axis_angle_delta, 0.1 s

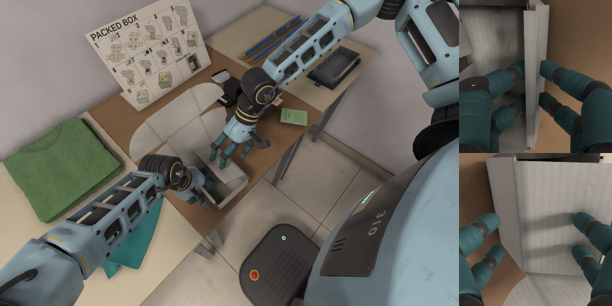R 427 -19 130, 3 43 -90, 7 90 43, 67, tips 19 -41 131, 19 43 131, -19 46 130, -19 -40 131. L 434 96 71, -1 -29 -96, 6 96 -29, 2, tips 19 9 130, 19 -9 131, -19 -10 130, -19 9 130. Base. Camera 209 185 654, 37 -35 -86, -72 -70 -2

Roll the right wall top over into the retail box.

right position: 0.0 -0.4 -0.2; rotation: 0.93 0.37 0.06 0.3; gripper: 6.4; thumb: 0.0 0.0 0.0; index: 0.0 -0.3 0.0; middle: 0.0 -0.5 0.1; ring: 0.0 0.0 0.0
left position: 0.0 0.0 -0.1; rotation: -0.94 0.33 -0.02 0.2; gripper: 0.0; thumb: 0.0 -2.1 -1.2; index: 0.0 3.5 -2.5; middle: 0.0 3.4 -2.5; ring: 0.0 -3.4 -2.3
base: 0.0 0.0 0.0
